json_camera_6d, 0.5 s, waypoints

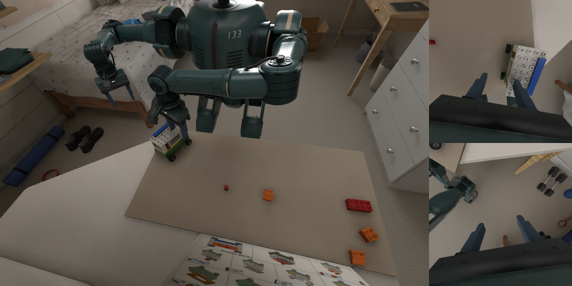R -390 -183 837, 8 61 79, -84 46 -28, 69. L -128 -44 694, 7 61 79, -76 -48 44, 56. Base. Camera 653, -7 -61 -79
{"right": {"position": [-0.390, -0.183, 0.837], "rotation": [0.531, 0.645, -0.549, -0.844, 0.460, -0.275], "gripper": 0.069}, "left": {"position": [-0.128, -0.044, 0.694], "rotation": [-0.648, 0.627, -0.432, -0.759, -0.483, 0.437], "gripper": 0.056}, "base": [0.000, 0.000, 0.000]}

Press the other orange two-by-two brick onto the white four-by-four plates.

{"right": {"position": [-0.390, -0.183, 0.837], "rotation": [0.531, 0.646, -0.549, -0.844, 0.460, -0.275], "gripper": 0.069}, "left": {"position": [0.042, 0.037, 0.639], "rotation": [-0.768, 0.540, -0.344, -0.636, -0.579, 0.510], "gripper": 0.056}, "base": [0.000, 0.000, 0.000]}
